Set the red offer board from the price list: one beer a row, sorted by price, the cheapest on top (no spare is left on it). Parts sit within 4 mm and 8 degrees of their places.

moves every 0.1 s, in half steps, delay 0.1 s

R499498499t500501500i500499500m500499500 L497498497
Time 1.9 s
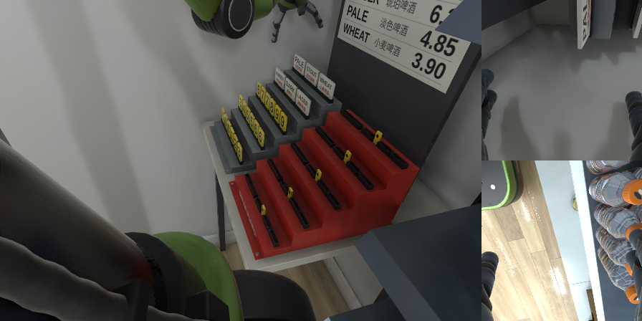C538 R565636270500600500599500513126t500425646i512574647m488574647e504546262 L550558496529588539406533494126t500575645i512426647m488426647e495529414

R481506488517514496500t500509500i500491500m500491500 L496502483504500501500
R455520475541538494500t500512500i500488500m500488500 L495508463510502507500
R430524461564556483500t500511500i500489500m500489500 L490514434520502510500
R420512457578564468500t500510499i500490499m500490499 L484516407529500513500
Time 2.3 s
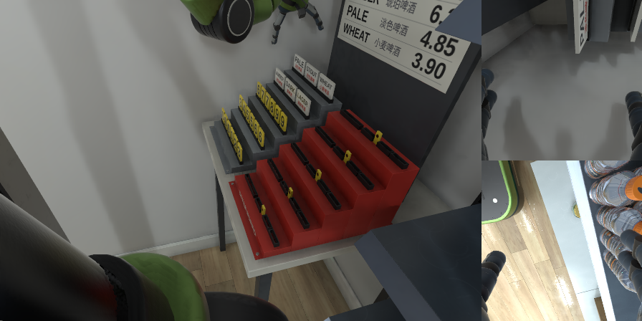C538 R562638269502599512600498501111t500435646i512564647m488564647e500547259 L550559494527587541405532496126t500575645i512426647m488426647e494530412

R423492463566546454500t500511500i500489500m500489500 L476518389537496509500
R432478471540518444500t500511500i500489500m500489500 L473520381540492504500
R448472480509480443500t500512500i500488500m500488500 L472524382540492498500
R460470488486450447500t500511500i500489500m500489500 L473526387535494491500
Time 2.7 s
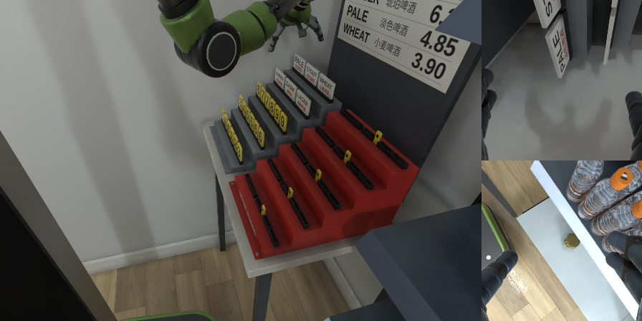C538 R550637263532585542594477475086t500447646i512551647m488551647e474553255 L546562476522578559404528500126t500575645i512426647m488426647e488541396

R471468490471430455500t500511500i500489500m500489500 L475530388529500489500
R477464493464420459500t500511500i500488500m500488500 L473532387522506488500
R483458492463416466500t500512500i500488500m500488500 L470538384516514488500
R487450494466414472500t500512500i500488500m500488500 L467540381509520490500
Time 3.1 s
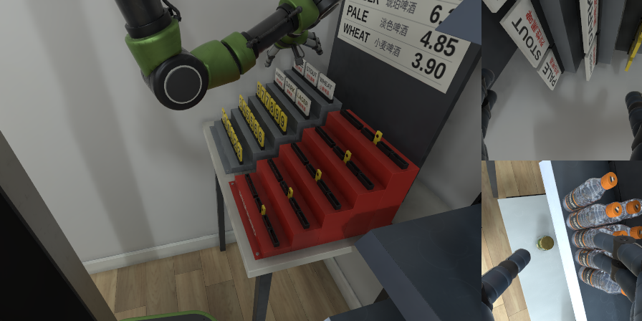C538 R546632262538582543586452516059t500461646i512538647m488538647e460553259 L542567457527566571406533505126t500575645i512426647m488426647e474550379

R491444495469416477500t500512500i500488500m500488500 L464546381504528490500
R493438496472420480500t500513500i500487500m500487500 L463548380498532493500
R493434499477424484500t500513500i500487500m500487500 L460552380491536495500
R494430500480426487500t500505499i500496499m500496499 L459554379486540498500
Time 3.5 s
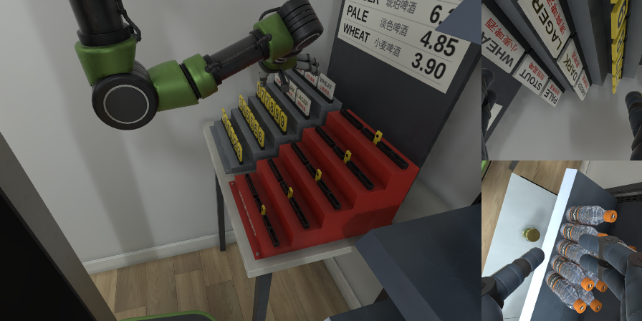C538 R544621261527585545555449565026t500478646i512521647m488521647e454552259 L536576434543563565410538522126t500575645i512426647m488426647e449553365

R494426500482428490500t500513495i500489497m500489497 L454556380482540499500
R494426500484430491500t500505499i500496499m500496499 L450558379479542502500
R496424502484432494500t500512496i500490497m500490497 L444560380473542506500
R497424503484434494500t500496502i500502501m500502501 L440564381471540509500
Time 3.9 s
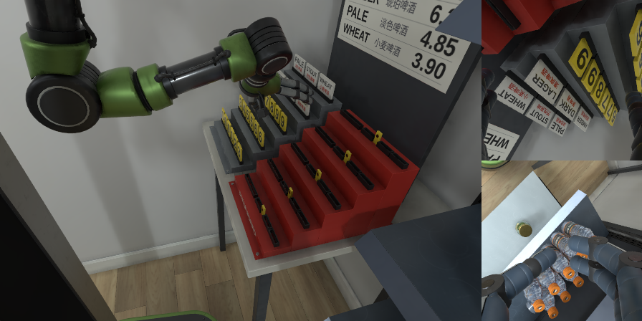C538 R543610261515588544525453585011t500486643i512514645m488514645e453552258 L530585416554568549416540536126t500575645i512426647m488426647e434551361

R496422504484434494500t500504499i500496499m500496499 L436564383465538512500
R496424504486434495500t500494503i500504502m500504502 L433566386464536513500
R497424506484434497500 L429568387460532518500
R499424507483434495500t500495502 L427570390457530521500
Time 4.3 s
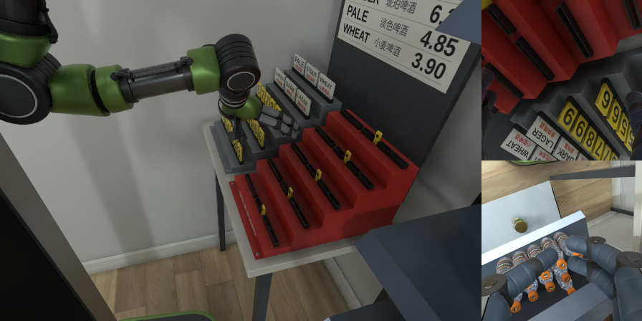C538 R542597261501592539489461592009t500487644i512513646m488513646e454552257 L520596396557579523422543546126t500575645i512426647m488426647e418547360

R500424506481434494500 L427568393454524523500
R500426506481434494500 L427568396452520526500
R500428506480436493500 L427566399451516531500
R500430506478436491500 L429564403449512535500
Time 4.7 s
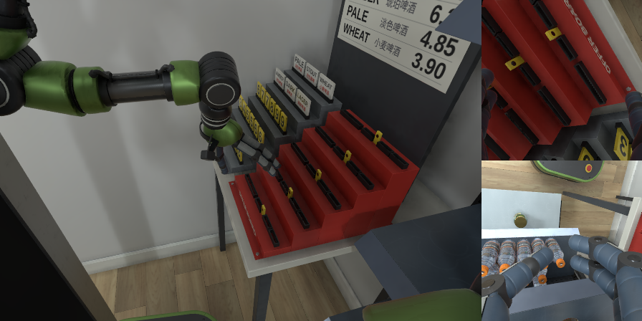C538 R542585262492596527454472584015t500483646i512516646m488516646e456553256 L508607377548588494423545545126t500575645i512426647m488426647e410543360

R503434506477438490500 L438556411451506536500
R503440506478444488500 L448546423454502536500
R504450504481454488500 L462534441461500532500
R503462503487466491500 L474522457470500527500
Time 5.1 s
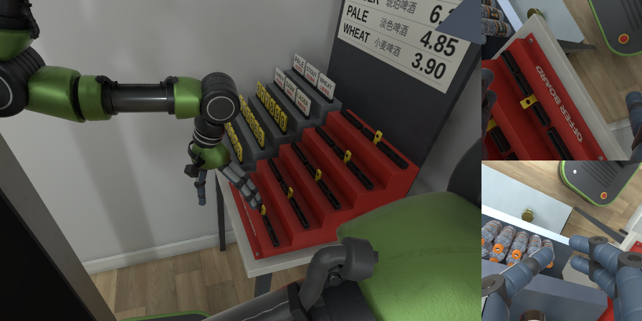C538 R542574262491599511426486566015t500483646i512516646m488516646e457553256 L497617362529590469416540536126t500575645i512426647m488426647e411544360

R501476501490478493500 L486512474480500519500
hold
hold
R497500500500498500500
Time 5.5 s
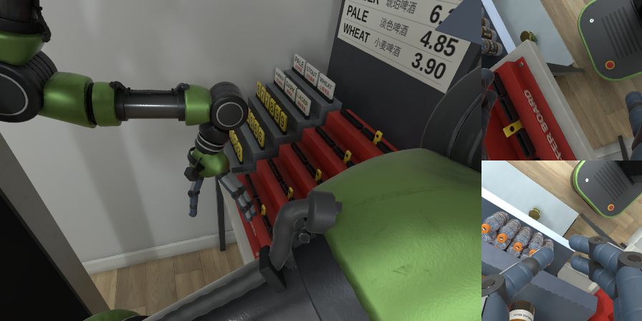C538 R543570263493600504418492556015t500483646i512516646m488516646e457553255 L494619358520589458412535532126t500575645i512426647m488426647e416546360

R497500500
hold
B500500501
B499501510
B498503525
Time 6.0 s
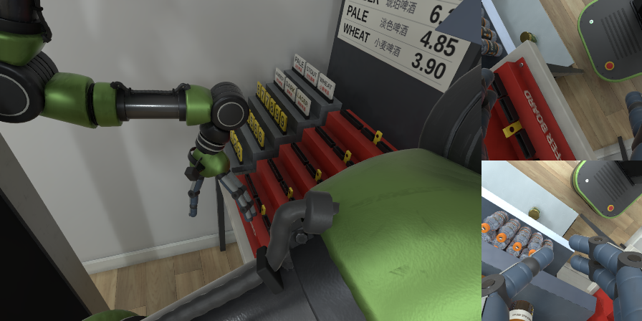C538 R543570263493600504417492555015t500483646i512516646m488516646e457553255 L494619358520589458412535532126t500575645i512426647m488426647e416546359

B496504542
B495506555
B493507565
B493508571
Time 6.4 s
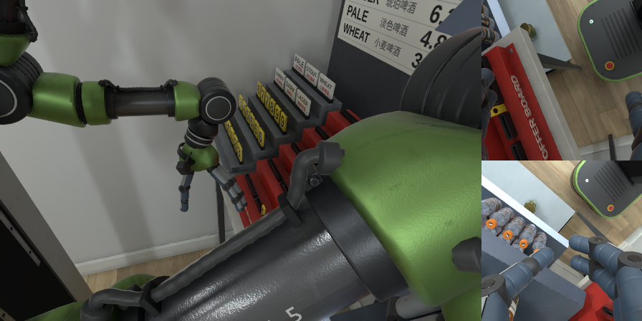C538 R546571275493600504412492546015t500483646i512516646m488516646e461553258 L487619364524589461409534523126t500575645i512426647m488426647e409546358

B493507573
B493507570
B494506562
B495505550
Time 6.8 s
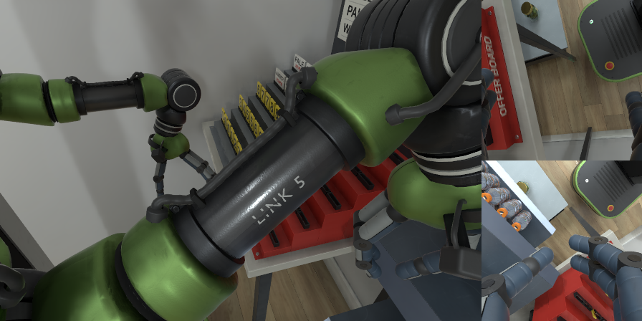C538 R547570300492600502404492528015t500483646i512516646m488516646e467553266 L471619376532589466406535503126t500575645i512426647m488426647e396546353

B497503535
B498502518
B500501510
B502502517
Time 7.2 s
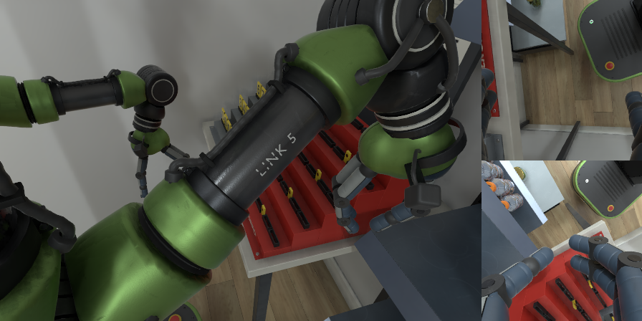C538 R545570313492600501402492517015t500483646i512516646m488516646e470553271 L462619380535589470406535493126t500575645i512426647m488426647e390546349

B504503534
B505505549
B506507561
B507508569
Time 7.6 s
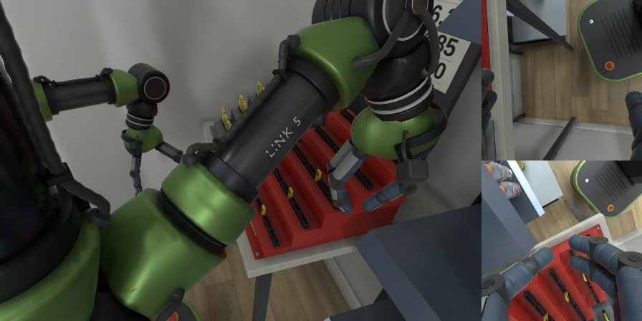C538 R546571324492600501401492508015t500483646i512516646m488516646e474553276 L457619383537589473407535485126t500575645i512426647m488426647e388546347

B507508573
B507507572
B506507567
B506506559
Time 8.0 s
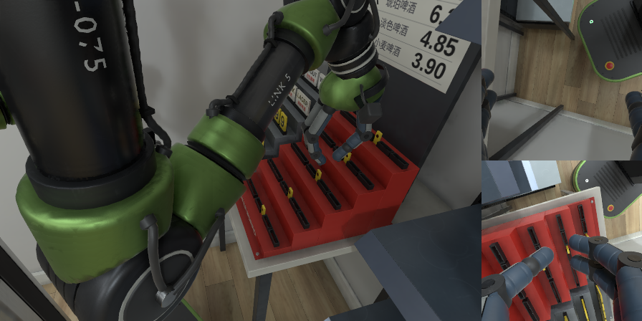C538 R542570352492600499401492488015t500483646i512516646m488516646e482553289 L443619392542589481412535467126t500575645i512426647m488426647e382546342

B505505546
B503503531
B501502515
hold
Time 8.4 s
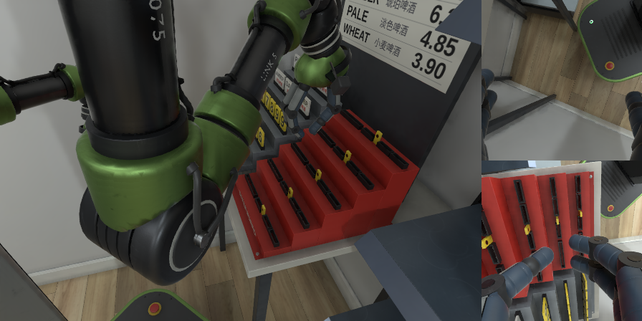C538 R536570369492600498404492475015t500483646i512516646m488516646e485553299 L432619395544589487418535455126t500575645i512426647m488426647e379546337

hold
hold
hold
hold
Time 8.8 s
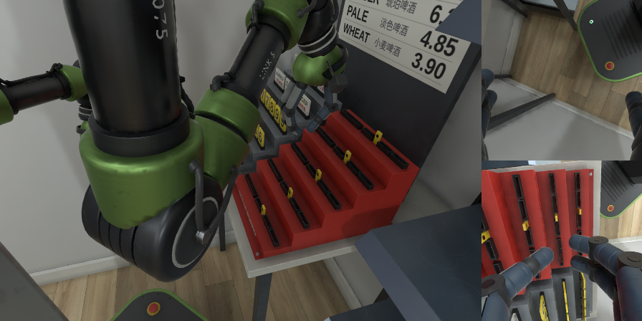C538 R535570370492600498404492474015t500483646i512516646m488516646e485553300 L432619395544589488418535454126t500575645i512426647m488426647e379546337

hold
R499506499e500508500 L499506499e500508500
R499520499e500522500 L499520499e500522500
R499540499e500538500 L499540499e500538500
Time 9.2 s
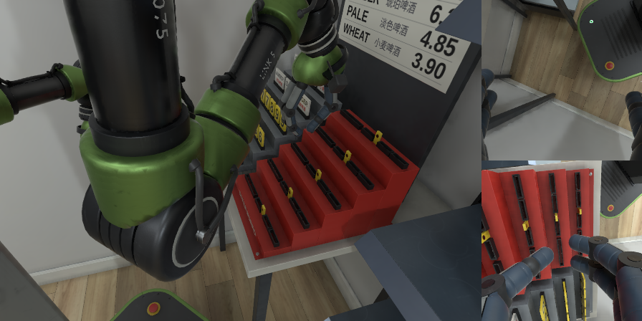C538 R535571370492600498404492474015t500483646i512516646m488516646e485554300 L432619395544589487418535454126t500575645i512426647m488426647e379547337

R499556499e498548496 L500556500e501550501
R500566500e497552494 L500566500e500554503
R500562500e498552496 L500562500e500554503
R500554500e499552499 L499556499e500552500
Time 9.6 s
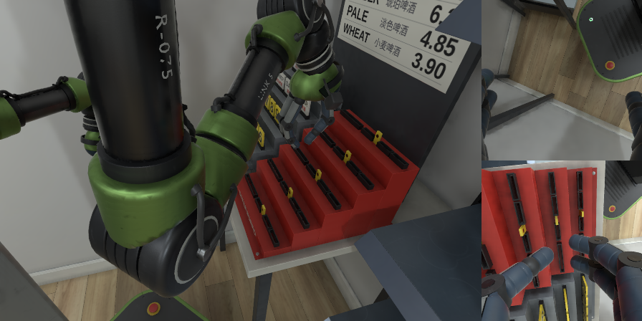C538 R535579370492600498404492474015t500483646i512516646m488516646e485560299 L432627395544589488418535454126t500575645i512426647m488426647e379553337

R500550497e500552500 L499550499e500552500
R500550497e500552500 L500550497e499552499
R500550497e500554500 L500550497e499552499
R499548499e501554501 L500548497e499554499
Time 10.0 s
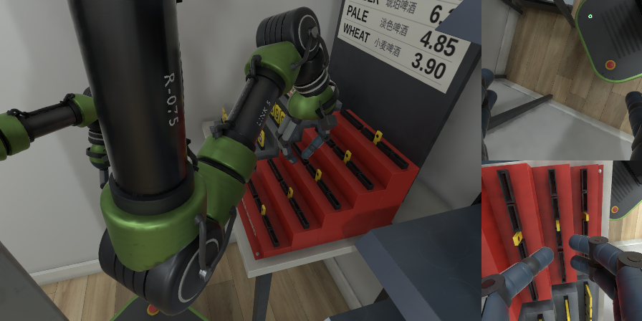C538 R535589370492600498404492474015t500483646i512516646m488516646e484571299 L432638395544589487418535454126t500575645i512426647m488426647e379564337

R499540499e505556507 L500540500e500554497
R500526500e505540507 L500526500
R500510500
hold
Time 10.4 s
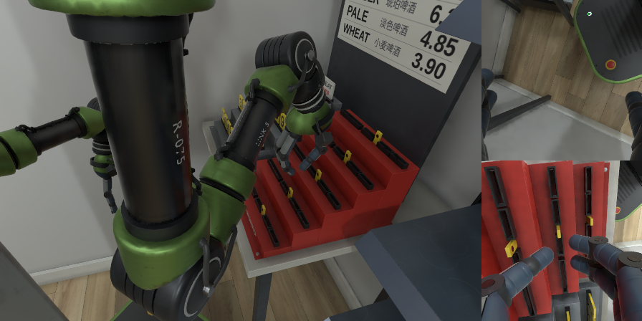C538 R535595370492600498404492474015t500483646i512516646m488516646e485578299 L432644395544589487418535454126t500575645i512426647m488426647e379571337

L499500499
hold
hold
R504494517
R509488538 L500500500
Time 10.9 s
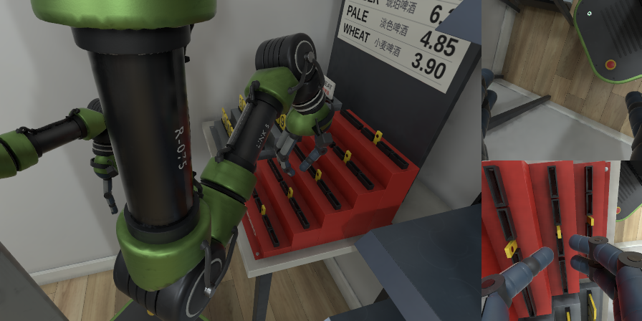C538 R535596370492600498404492474015t500483646i512516646m488516646e485578300 L432644395544589487418535454126t500575645i512426647m488426647e379571337

R517476567
R524470589
R527464608
R530460616
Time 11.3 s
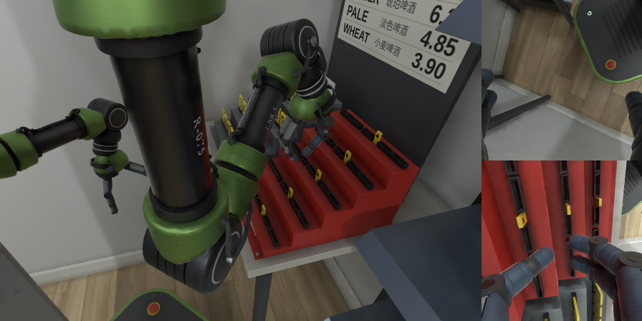C538 R539591384492600498404492474015t500483646i512516646m488516646e493579314 L432644395544589488418535454126t500575645i512426647m488426647e379571337

R530458619
R530456619
R530456619
R530456619
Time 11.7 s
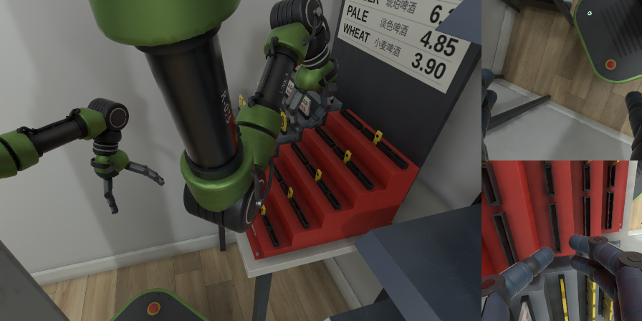C538 R543585401492600497404492474015t500483646i512516646m488516646e500576330 L432644395544589487418535454126t500575645i512426647m488426647e379571337

R530458619
R530458619
R530458619
R530456619
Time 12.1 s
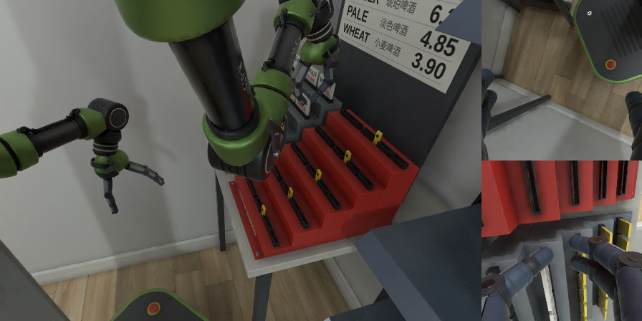C538 R549578422492600497404491474015t500483646i512516646m488516646e507568349 L432644395544589487418535454126t500575645i512426647m488426647e379571337

R530456619
R530456619
R530458616
R530460613
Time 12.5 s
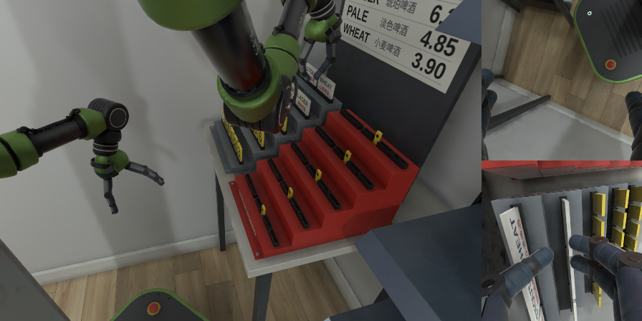C538 R554571442492600497404491474015t500483646i512516646m488516646e513556366 L432644395544589487418535454126t500575645i512426647m488426647e379571337

R525472604
R521486590
R514508562
R510522533
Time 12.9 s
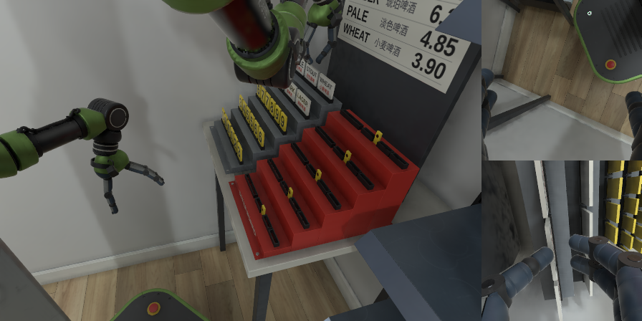C538 R558567460492600497404491474015t500483646i512516646m488516646e517541379 L432644395544589487418535454126t500575645i512426647m488426647e379571337

R505524513
hold
hold
hold
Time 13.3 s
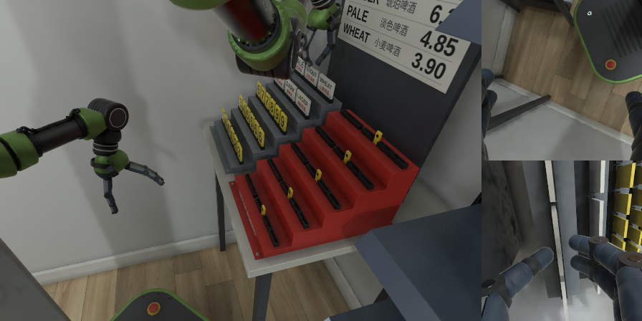C538 R559571463492600497404492474015t500483646i512516646m488516646e517538382 L432644395544589487418535454126t500575645i512426647m488426647e379571337

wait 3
R498498496
R498496496
hold
hold
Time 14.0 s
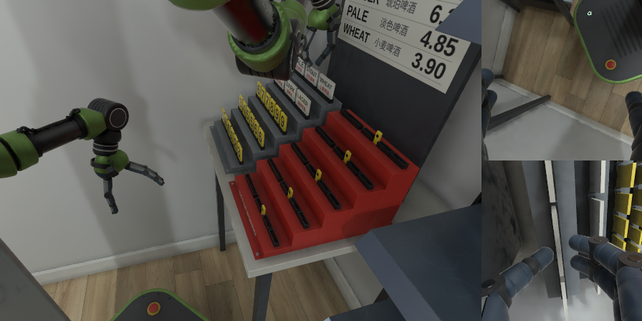C538 R559571463492600498404492474015t500483646i512516646m488516646e517538381 L432644395544589487418535454126t500575645i512426647m488426647e379571337

hold
R500516497
R500532497t500501500
R501542496t500504498i500497499m500497499
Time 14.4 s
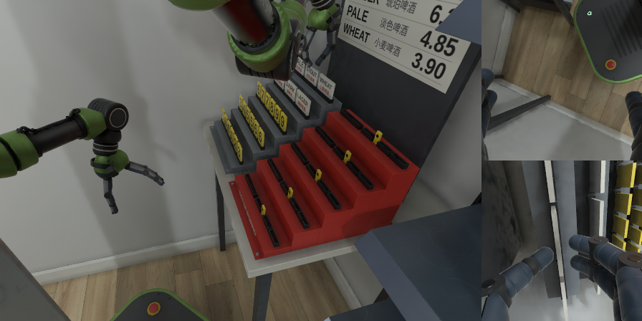C538 R559572463492600498404492474015t500483646i512516646m488516646e517538381 L432644395544589487418535454126t500575645i512426647m488426647e379571337

R503536497t500502500i500498500m500498500
R501524496t500505498i500496499m500496499
R500512497t500509497i500493498m500493498
Rt500499501i500500501m500500501
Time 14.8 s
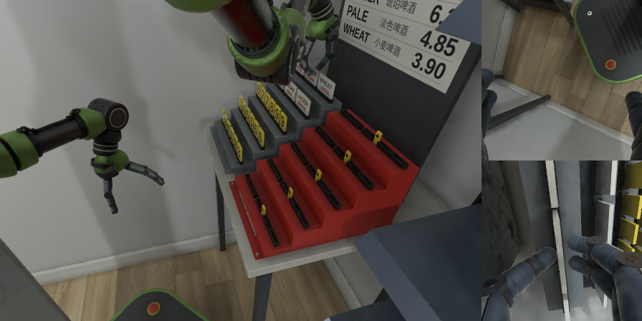C538 R559578462492600498404492474006t500489644i512512645m488512645e517540380 L432644395544589487418535454126t500575645i512426647m488426647e379571337

Rt500500502i500499501m500499501
Rt500498501i500501500m500501500
Rt500507497i500494498m500494498
Rt500513494i500490496m500490496
Rt500502501i500497501m500497501
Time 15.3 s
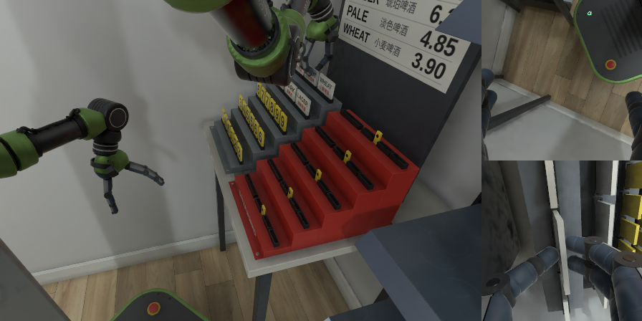C538 R559578462492600498404492474004t500489644i512511646m488511646e517540380 L432644395544589487418535454126t500575645i512426647m488426647e379571337

Rt500500501i500500501m500500501
Rt500505498i500496498m500496498
Rt500512493i500491495m500491495
R500496497
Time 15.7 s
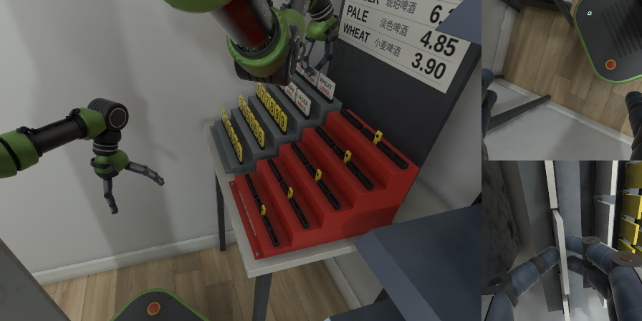C538 R559578462492600498404492474001t500491644i512509646m488509646e517540380 L432644395544589487418535454126t500575645i512426647m488426647e379571337

R500476497t500512494i500490496m500490496
R500450497t500511495
R498416496
R492396488
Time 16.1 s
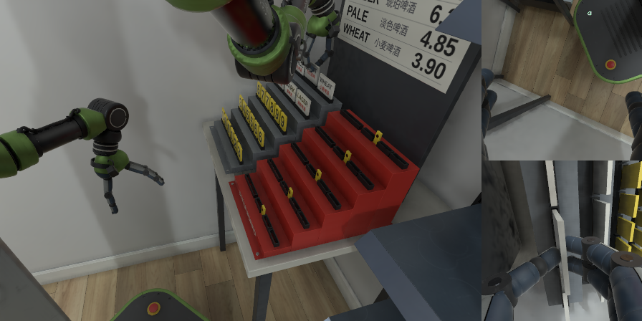C538 R559573462492600498404492474000t500492643i512509645m488509645e517539380 L432644395544589487418535454126t500575645i512426647m488426647e379571337

R474404460
R455432430
R440484405
R434528397
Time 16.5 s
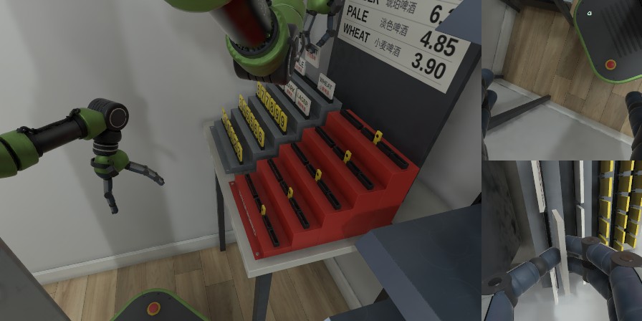C538 R555559456493600498404492474000t500492643i512509645m488509645e516540380 L432644395544589487418535454126t500575645i512426647m488426647e379571337

R433562396497498503500
R434576397
R436582398
R436584398499500501500
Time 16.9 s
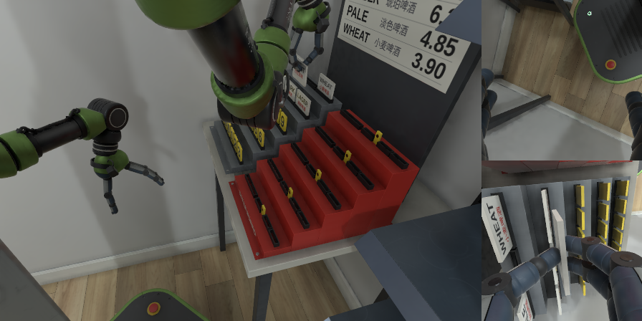C538 R544568439492600498404492473000t500492643i512509645m488509645e510555368 L432644395544589487418535454126t500575645i512426647m488426647e379571337

R434582400
R434582400
R434580400499500501500
R436582401
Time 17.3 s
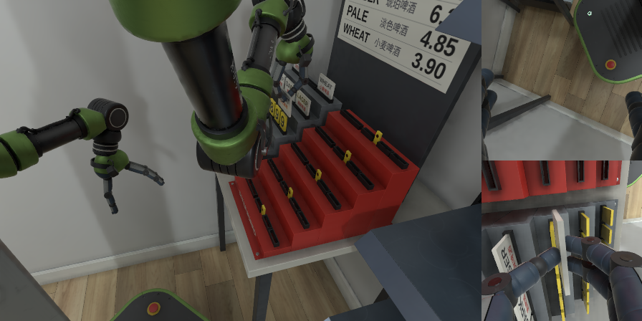C538 R533582422492600498404491473000t500492643i512509645m488509645e502568350 L432644395544589487418535454126t500575645i512426647m488426647e379571337

R436582401
R437582400499500501500
R437580400
R439578404
